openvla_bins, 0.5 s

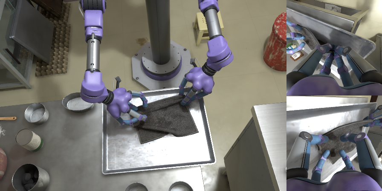R -18 78 1165, 67 37 64, 50 42 -76, 59, tips 0 -39 176, 40 0 177, 0 40 177, -38 0 176. L 193 21 1174, -42 67 61, 41 -46 79, 0, tips 0 10 181, 13 3 181, -1 -10 184, -9 1 183. Camera 1094, -10 -47 -88

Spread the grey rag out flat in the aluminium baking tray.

131 124 127 127 128 128 115 128 121 130 128 128 128 128 128 128 122 128 129 128 128 128 128 128 128 0 128 128 128 128 128 128 128 128 128 128 128 128
